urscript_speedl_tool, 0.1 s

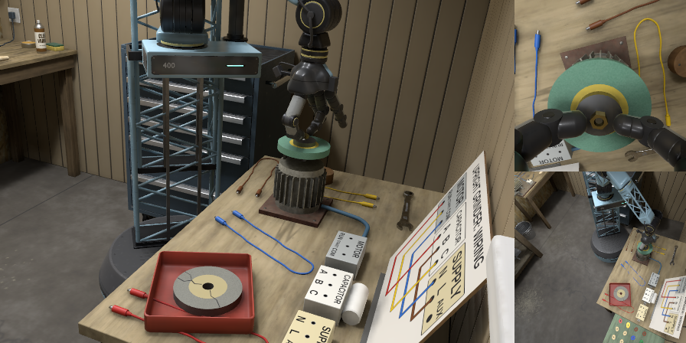R 139 382 1093, 0 100 -1, 63 1 78, 26, tips 0 -26 158, 30 125 157, 0 23 160, -30 125 157. Base. Camera 575, 3 40 91, 100 -7 0

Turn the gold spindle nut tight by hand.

speedl(in_tool([-0.003, 0.002, 0.010, -0.09, 0.01, -1.84]), a=5)
rq_move(212)
set_thumb([0.000, 0.000, 0.000])
set_index([0.000, 0.000, 0.000])
set_middle([0.000, 0.000, 0.000])
set_ring([0.000, 0.000, 0.000])
set_base([0.000, 0.000, 0.00])
